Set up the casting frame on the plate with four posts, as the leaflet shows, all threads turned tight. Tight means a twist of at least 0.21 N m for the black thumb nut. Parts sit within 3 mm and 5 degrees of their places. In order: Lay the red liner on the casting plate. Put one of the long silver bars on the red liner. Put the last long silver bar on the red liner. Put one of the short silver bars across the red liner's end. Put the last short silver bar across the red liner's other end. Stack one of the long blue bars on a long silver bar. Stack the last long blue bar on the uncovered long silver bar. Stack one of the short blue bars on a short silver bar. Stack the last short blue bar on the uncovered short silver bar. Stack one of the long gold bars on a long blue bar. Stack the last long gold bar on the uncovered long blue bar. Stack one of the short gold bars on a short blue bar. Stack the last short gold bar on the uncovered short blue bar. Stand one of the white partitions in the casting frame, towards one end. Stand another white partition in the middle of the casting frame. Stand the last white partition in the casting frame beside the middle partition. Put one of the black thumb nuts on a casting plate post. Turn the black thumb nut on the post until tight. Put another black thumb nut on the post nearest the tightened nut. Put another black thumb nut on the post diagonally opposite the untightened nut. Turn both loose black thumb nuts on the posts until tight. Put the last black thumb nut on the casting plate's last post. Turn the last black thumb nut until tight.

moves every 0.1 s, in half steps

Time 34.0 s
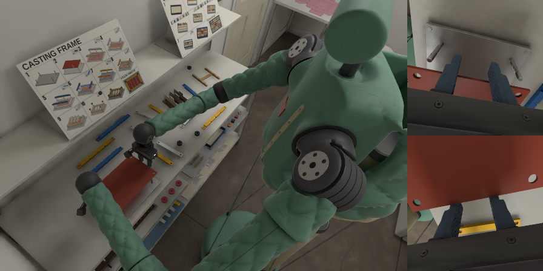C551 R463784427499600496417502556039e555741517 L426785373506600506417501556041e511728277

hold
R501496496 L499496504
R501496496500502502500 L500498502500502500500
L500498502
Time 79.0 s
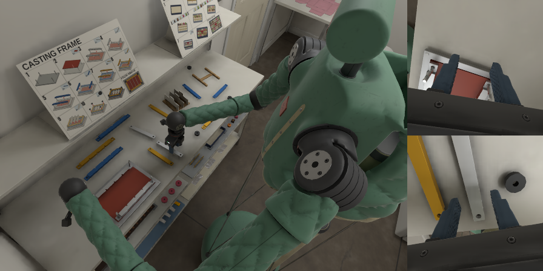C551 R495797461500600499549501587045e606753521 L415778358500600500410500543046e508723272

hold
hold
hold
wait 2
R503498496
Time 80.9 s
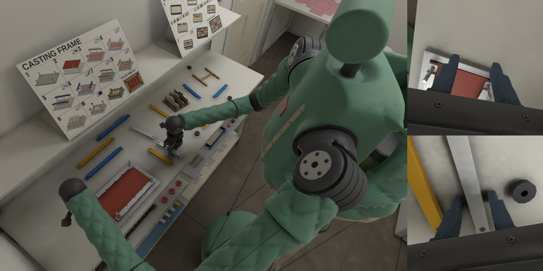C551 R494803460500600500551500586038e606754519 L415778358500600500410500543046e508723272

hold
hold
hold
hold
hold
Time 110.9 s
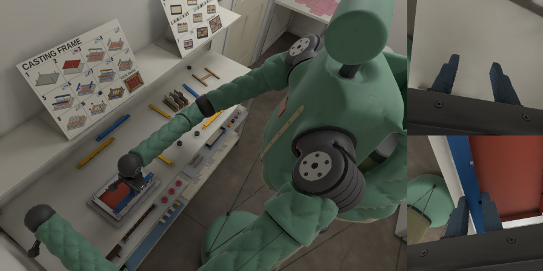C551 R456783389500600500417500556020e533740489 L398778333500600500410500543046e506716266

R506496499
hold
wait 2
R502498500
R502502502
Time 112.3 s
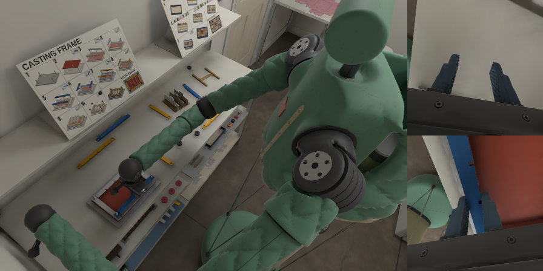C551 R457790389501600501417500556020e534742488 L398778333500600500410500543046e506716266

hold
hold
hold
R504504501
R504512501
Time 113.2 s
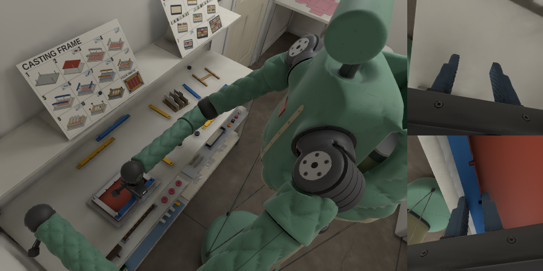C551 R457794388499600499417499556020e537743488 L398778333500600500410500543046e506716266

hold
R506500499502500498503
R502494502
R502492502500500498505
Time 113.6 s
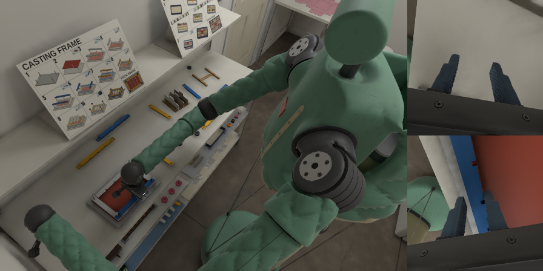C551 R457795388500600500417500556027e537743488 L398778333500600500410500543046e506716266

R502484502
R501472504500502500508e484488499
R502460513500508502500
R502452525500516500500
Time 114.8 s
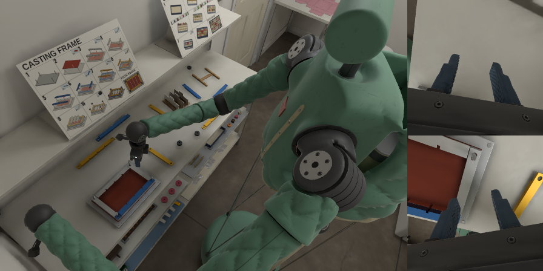C551 R456780431497600501514499599051e556749503 L398778333500600500410500543046e506716266

R486520603499588504500
R479530596499586504503
R470540590500586502500e519518475
R459544586500586502503e504516466
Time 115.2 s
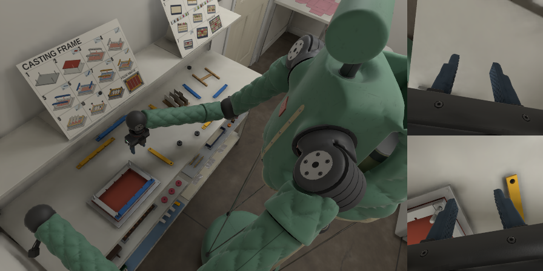C551 R450787451497600502572501570057e566754501 L398778333500600500410500543046e506716266

R446544588498590502500e487512455
R439538585498588502500e470508450
R430524587498586500500e450496451
R423514590498586500500e433486454
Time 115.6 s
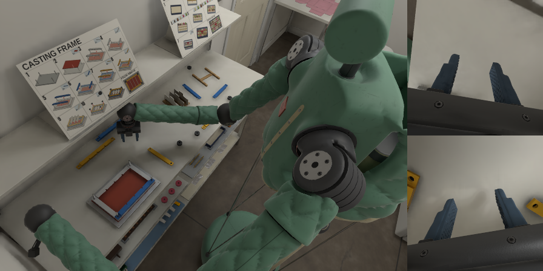C551 R438795468499600501598501518057e563756492 L398778333500600500410500543046e506716266

R418506589498582500500
R421504584498576500500
R431500571500564500500
R445500557502552500500
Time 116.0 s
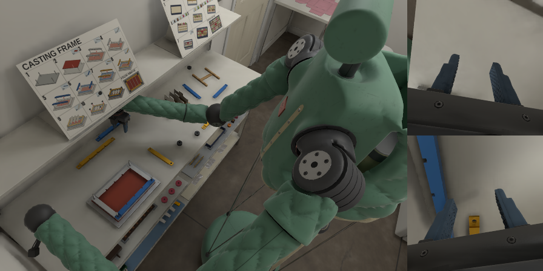C551 R421797486501600499593499462057e548751485 L398778333500600500410500543046e506716266

R458498541502536502500
R475498524502522502500
R490498510
R498498502500502500500
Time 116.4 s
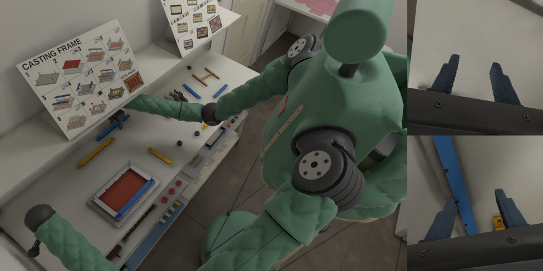C551 R415797493500600500583500445057e542748483 L398778333500600500410500543046e506716266

hold
hold
R496500499
R492504501
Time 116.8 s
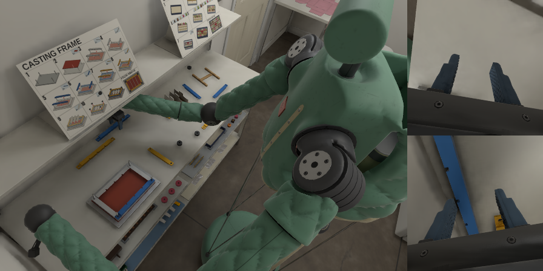C551 R415797493501600500583499445057e542748483 L398778333500600500410500543046e506716266

R492514501500502502500
R494522501
R498522502
R500516502
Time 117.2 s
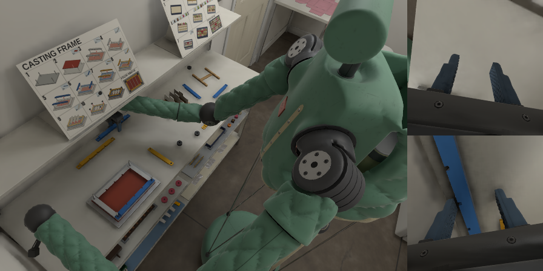C551 R413802493500600500583500444057e540747482 L398778333500600500410500543046e506716266

R504508501
hold
hold
R502496502500500500460
R502498502500500500460
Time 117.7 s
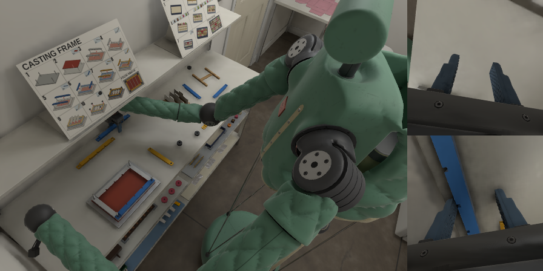C551 R413803492500600500583500444057e540747482 L398778333500600500410500543046e506716266

R502498502500500500460
R504498501500500500460
R504496501500500500471
hold
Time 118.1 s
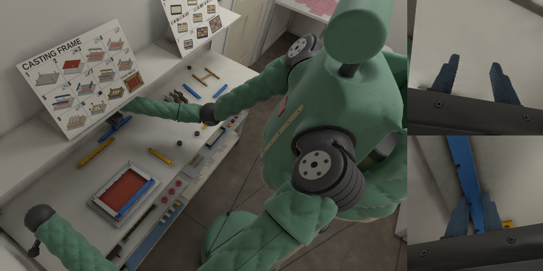C551 R413803492500600500583500444020e540747482 L398778333500600500410500543046e506716266

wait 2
R502492502
R502486500
R511480494500492502500e492494509
R523476484502482502500
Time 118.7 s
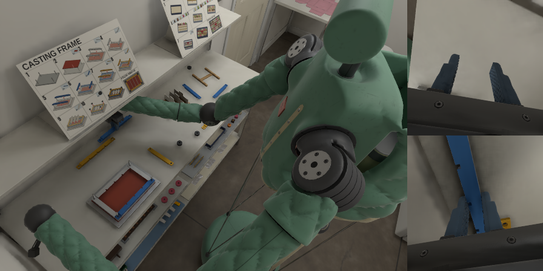C551 R414801492500600500584500446020e541748483 L398778333500600500410500543046e506716266

R542472471501468504500
R556472457501454504500
R575480442501438506500
R586486426501424506500e571526533
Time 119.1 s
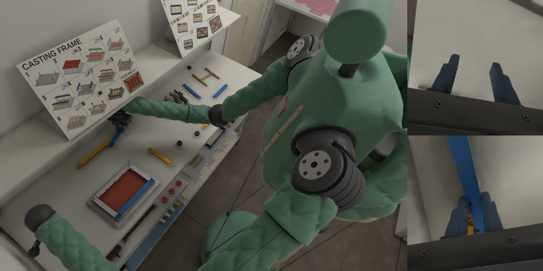C551 R425796483495600501597505476020e554754487 L398778333500600500410500543046e506716266

R589490418501416506500e568518542
R579486416501414506500e554508542
R568480414501412506500e532498540
R551472417501412504500e507488540
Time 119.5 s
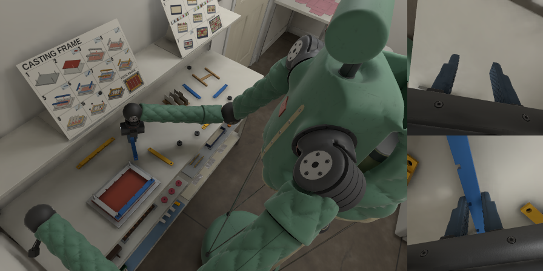C551 R442793464490599499592510539020e569757497 L398778333500600500410500543046e506716266

R530462420504412503500e477476537
R513456425506414501500
R496454428508412499500
R486456429509412497500
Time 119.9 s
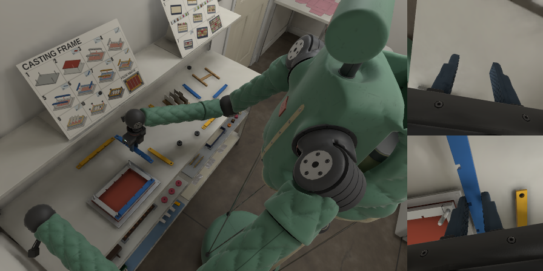C551 R445785447490599497548507588020e563751504 L398778333500600500410500543046e506716266

R476462427507412495500
R470472426507412495500
R465480423507412497500
R461490420505414497500
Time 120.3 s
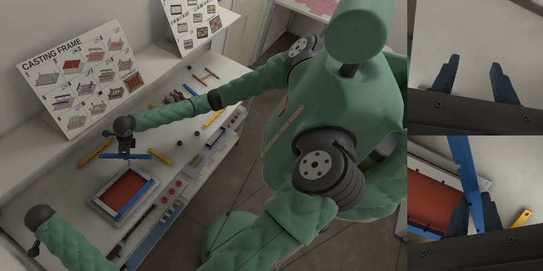C551 R439780431495600499483500599020e545742504 L398778333500600500410500543046e506716266

R459500420503414496500
R463506422503418496500
R469506436503432496500
R477504447501446496500
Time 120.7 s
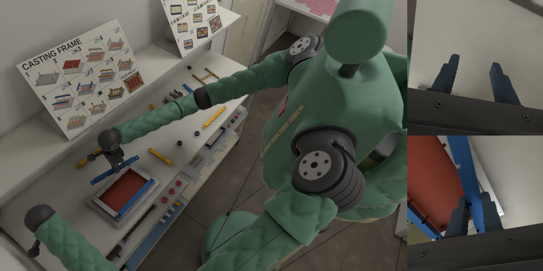C551 R430782414499600500431500572020e528734496 L398778333500600500410500543046e506716266

R484502465500462498500
R492500478500476500500
R497498493500488500500
hold
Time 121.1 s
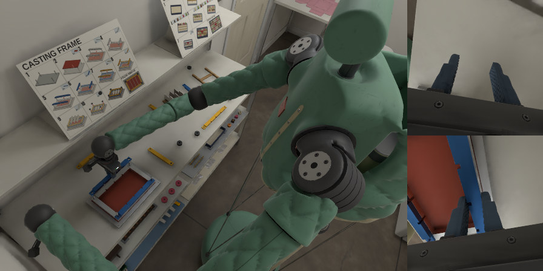C551 R428783408500600500417500556020e524731492 L398778333500600500410500543046e506716266

hold
R502496500
hold
hold
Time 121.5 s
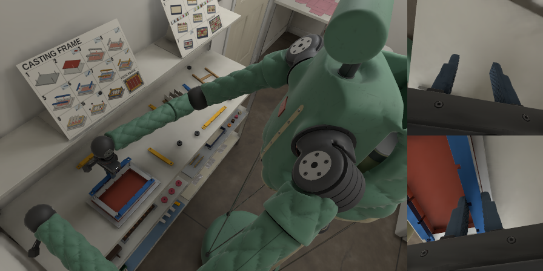C551 R427783408501600500417500556020e523731492 L398778333500600500410500543046e506716266

R504498501
R504502503
R504506503
R502510502
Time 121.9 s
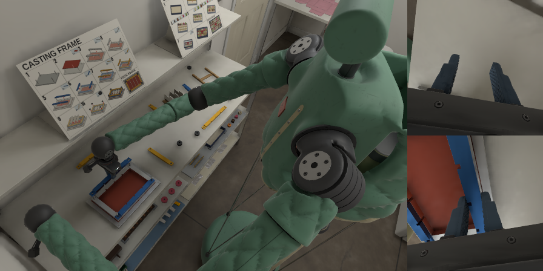C551 R428784408501600500417500556020e524731492 L398778333500600500410500543046e506716266

R502516502
R504518503
R504518501500500502500
R502512500
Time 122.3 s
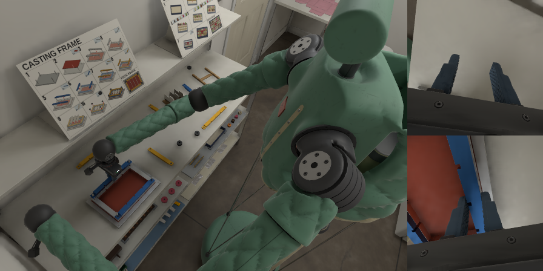C551 R428789408500600500417500556020e525732491 L398778333500600500410500543046e506716266

R502508502
hold
hold
hold
R502504502
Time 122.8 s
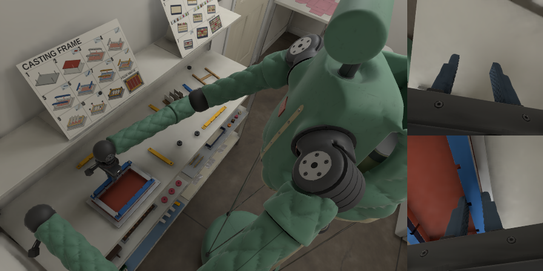C551 R428790408500600500417500556020e525733491 L398778333500600500410500543046e506716266

R502510502
R499516504
R497518504
R497514506
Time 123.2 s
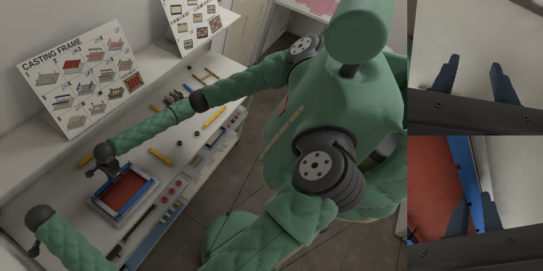C551 R427794408501600500417500556020e525733490 L398778333500600500410500543046e506716266

R497508506500500502510
hold
R497500506500500502507
hold
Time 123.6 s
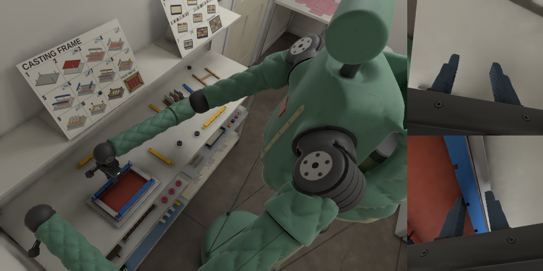C551 R427795409500600500417500556030e525734489 L398778333500600500410500543046e506716266

R502494502
R504482503502500500504
R503468505502500500507
R510456514500504500500
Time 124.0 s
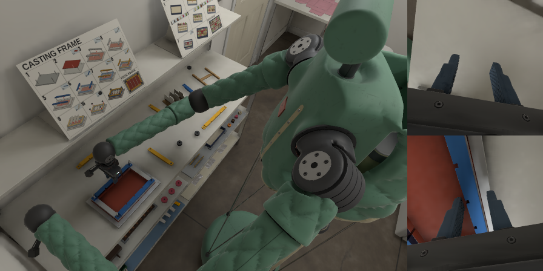C551 R427793409500600500417500556034e525733490 L398778333500600500410500543046e506716266

R520452526498508500500e498490524
R533450544498512500500
R546454565500518500500
R561468584500524498500
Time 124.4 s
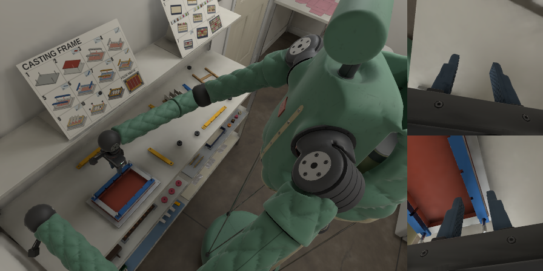C551 R433783418500600500423500564034e530733501 L398778333500600500410500543046e506716266

R570480599498530498503
R578490609499532496500
R578496611501532496500
R577500609500532498500
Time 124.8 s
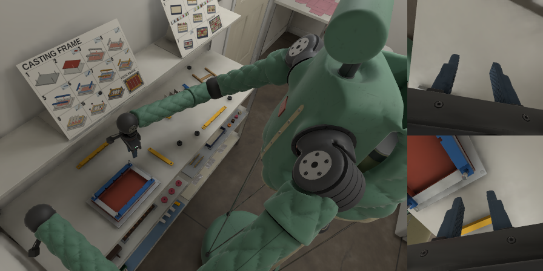C551 R449780440501600499439502579034e547735519 L398778333500600500410500543046e506716266

R578502613500534498504
R576504611500532498500
R579506615501532496500
R578504613499532496500
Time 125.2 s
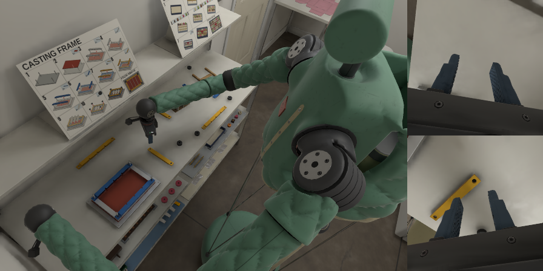C551 R463781461502600499458502591038e569734536 L398778333500600500410500543046e506716266

R578504613500534498500
R578506613500532498500
R578506611500532498503
R577506609500532498500
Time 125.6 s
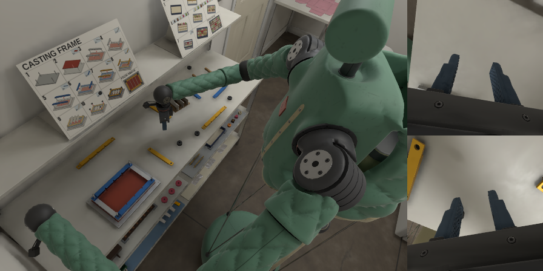C551 R482782489503600497484503599038e591727551 L398778333500600500410500543046e506716266

R578506611503532496504
R578506611503532496500
R578508611500532498500
R577510607502532498500
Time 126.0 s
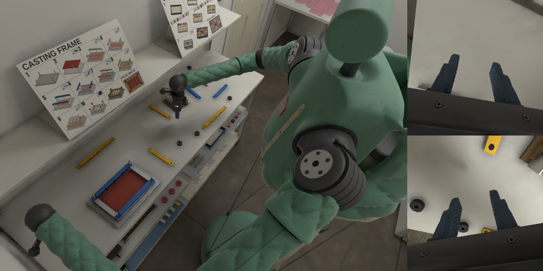C551 R498784513504600497509503600042e612714564 L398778334500600500410500543046e506716266

R577510607502532498500
R576510611502532500500
R570512610504532501503
R562516612504534501500
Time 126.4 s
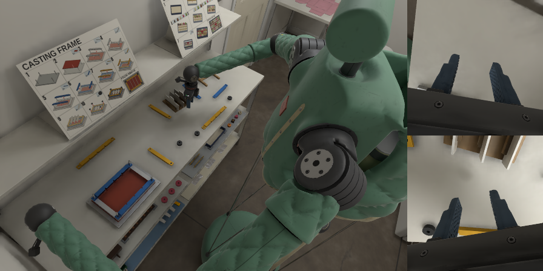C551 R514788537504600498533501594042e629696573 L398778334500600500410500543046e506716266

R548520612504536501500
R532524617504540503500
R515526612504540503500
R499522597504536503500
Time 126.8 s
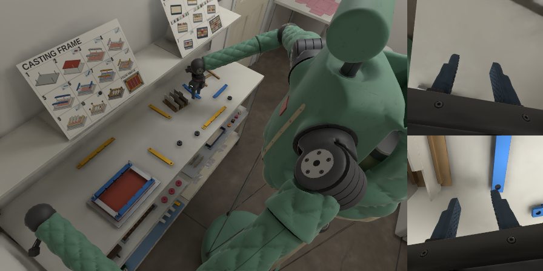C551 R521793562502600499558500582045e635686576 L398778334500600500410500543046e506716266

R491518578504530503500
R487512553502522502500
R491506529502514502500
R496500511
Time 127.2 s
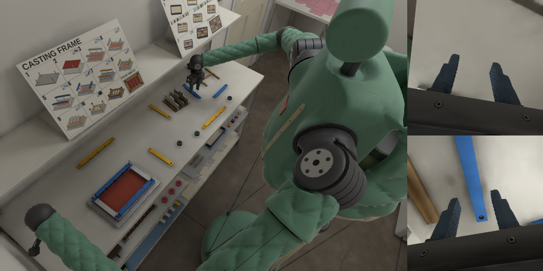C551 R519797575501600499571500571045e635690575 L398778334500600500410500543046e506716266

hold
R502496498
hold
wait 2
R503496496
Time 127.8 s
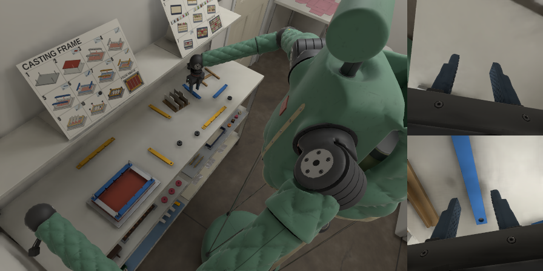C551 R519797576500600500572500570045e635690575 L398778334500600500410500543046e506716266

R503494494
hold
R503496496
hold
hold
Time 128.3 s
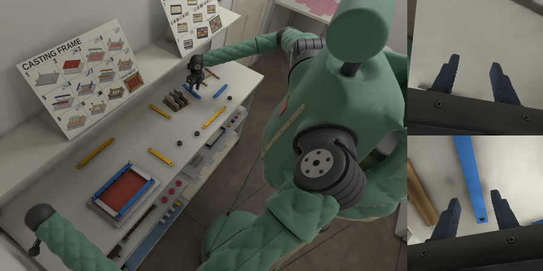C551 R519797575500600500572500570045e635690575 L398778334500600500410500543046e506716266

R504502499500502500497
R504508499500502500493
R502516498
R502520498
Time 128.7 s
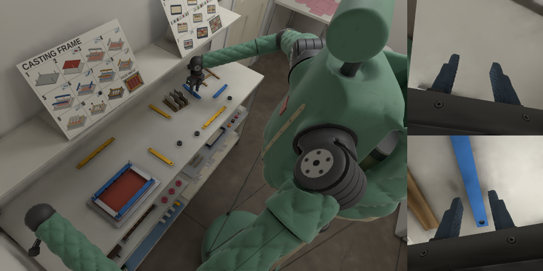C551 R519799575500600500572500569038e635692574 L398778334500600500410500543046e506716266

R503520496
R502512498
R502504498
hold
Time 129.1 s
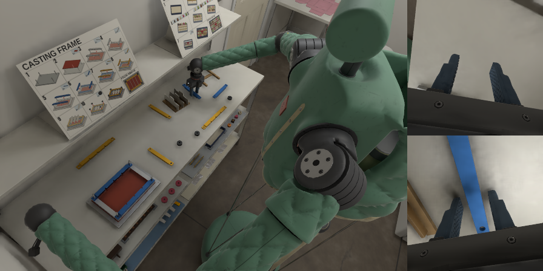C551 R519803575500600500572500569038e634695572 L398778334500600500410500543046e506716266

R502496498500500500462
hold
hold
hold
hold
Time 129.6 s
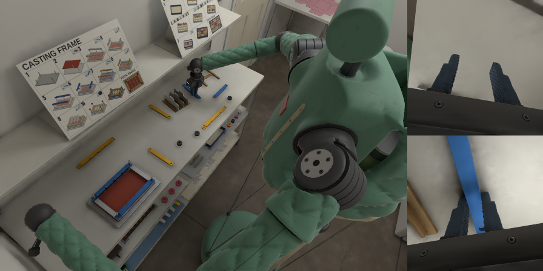C551 R519803575500600500572500569019e634695572 L398778334500600500410500543046e506716266

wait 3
R503490496
R503484496
R504472489502494502500
R508462479503488505500
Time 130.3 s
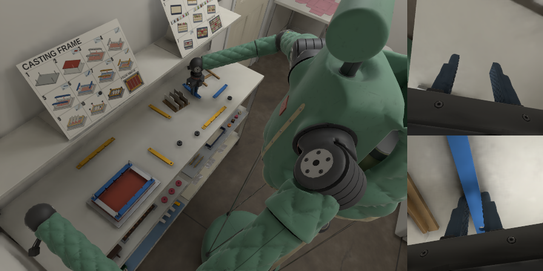C551 R519801574500600500571500570019e635693573 L398778334500600500410500543046e506716266

R507448461505476507500
R506438444505464507500
R497434422507450505500
R486438406507440505500
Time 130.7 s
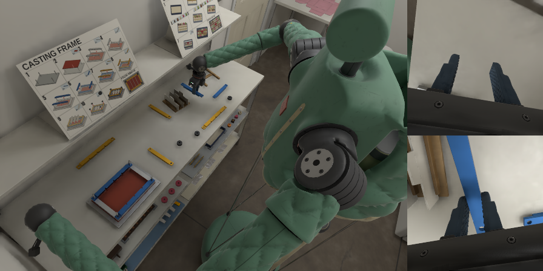C551 R519789562495600504550499587019e636680578 L398778334500600500410500543046e506716266

R473450396506434501500
R463458388506430499500
R451472384505428497500
R447482383503428496500
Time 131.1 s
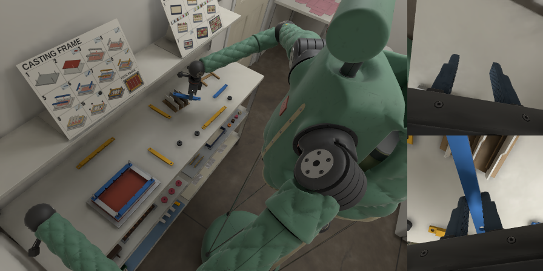C551 R511781539493600505500495600019e629687577 L398778334500600500410500543046e506716266

R443488383503428496500
R444492381503428496500
R443494383503430496500
R443494383503430496500
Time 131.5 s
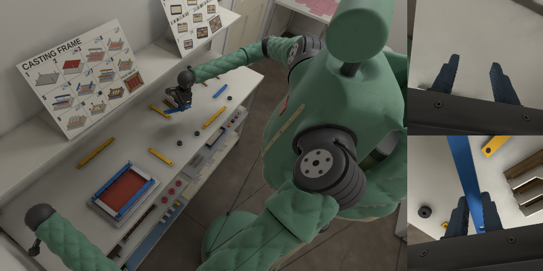C551 R500780517494600504455494589019e613705569 L398778334500600500410500543046e506716266

R442494380503430496500
R443494383501430496500
R443496385501430496500
R443496383501430496500
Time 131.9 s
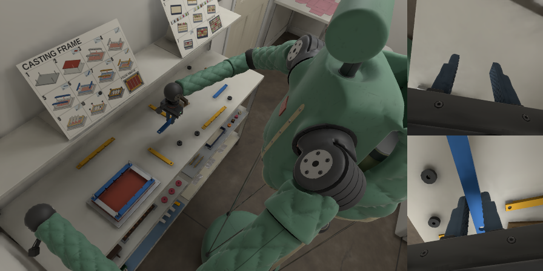C551 R486779489496600502412495547019e592717559 L398778334500600500410500543046e506716266

R444496381500430498500
R445494385500430498500
R443496383500428498500
R443496385498430498500
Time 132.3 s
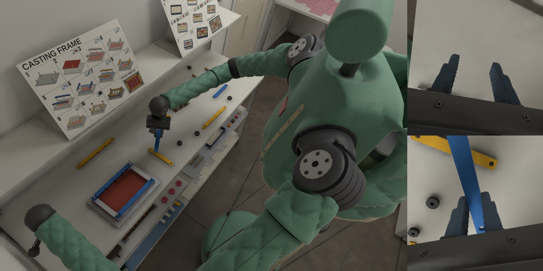C551 R472779463497600501400497495019e569724546 L398778333500600500410500543046e506716266

R443498385498430498500
R445498387498430498500
R445502387500430498500
R447504395500436500500
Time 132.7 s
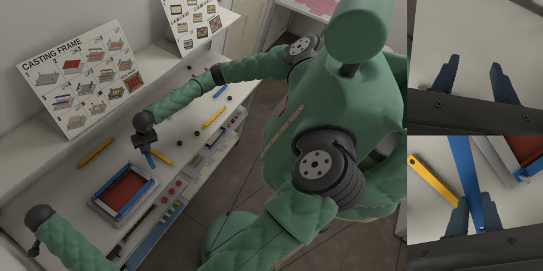C551 R460780438500600501417500445019e546725531 L398778333500600500410500543046e506716266

R457504411498444500500
R466504429498454500500
R478504453498468500500
R487502471500480502500
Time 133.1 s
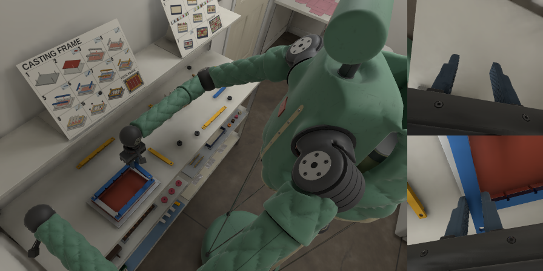C551 R452781423500600500439500421019e533724519 L398778333500600500410500543046e506716266

R496500487
hold
R502496502498500500500
hold
